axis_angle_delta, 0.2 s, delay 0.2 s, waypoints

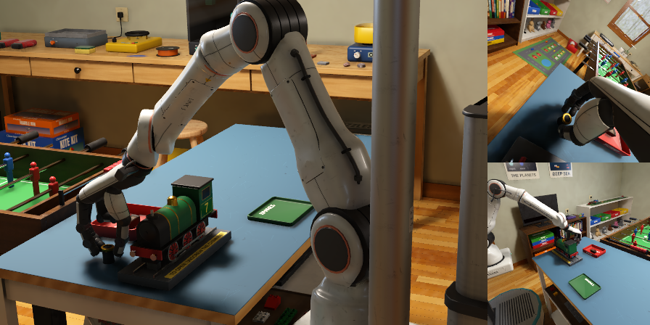R 703 -103 816, -1 0 -100, 99 16 -1, 30, tips 21 39 177, 34 90 179, 9 92 178, -14 57 94, -30 56 84. Base. Camera -428 1000 1482, 55 -78 -30, -83 -56 -3

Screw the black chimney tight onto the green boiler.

position: 0.0 0.0 -0.4; rotation: -0.03 -0.96 -0.30 0.2; gripper: 0.2; thumb: 0.0 0.9 -0.1; index: -0.1 -1.1 -0.2; middle: 0.0 -0.8 -0.1; ring: 0.0 0.0 0.0; little: 0.0 0.1 -0.1
base: 0.0 -0.1 0.0
